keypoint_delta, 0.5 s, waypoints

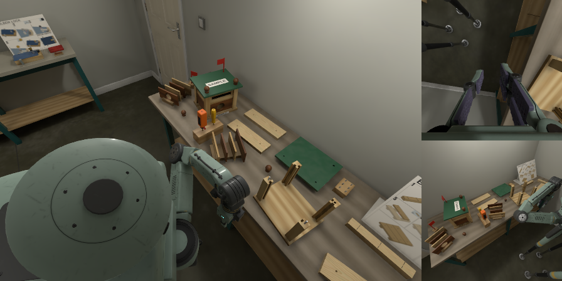R 65 768 254, -1 100 0, 68 0 73, 32. Base. Camera 957, 0 76 65, 100 0 0

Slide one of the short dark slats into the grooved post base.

R510524698492500512511500488 B500500500
